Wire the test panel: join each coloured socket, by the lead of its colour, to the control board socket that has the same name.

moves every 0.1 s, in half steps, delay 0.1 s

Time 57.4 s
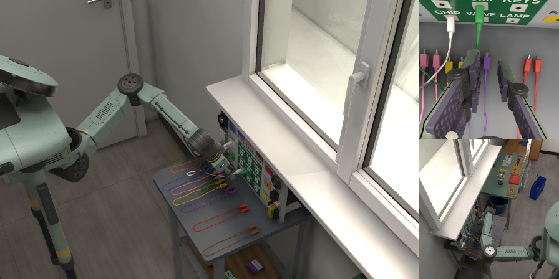C542 R519861605539589524552500414019e432802656

R518528409491498514500e565512440
R514522423494498511500
R509514455
R503504484
hold
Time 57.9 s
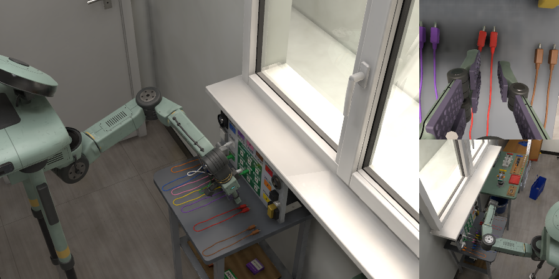C542 R523868584529594519553501415019e447806642

hold
hold
hold
R512530502506496505500
R524560502512492510500
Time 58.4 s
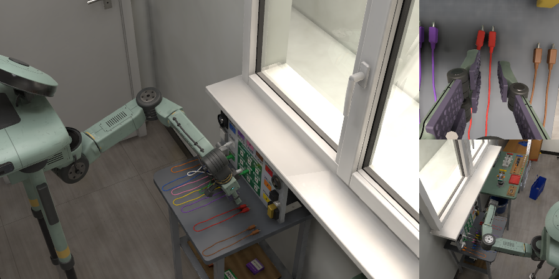C542 R523868585529594519553501415019e447806642

R529578503514490511500e542528449
R526574506514492509500
R518560510509496505500
R512548510504498501500
R506526508
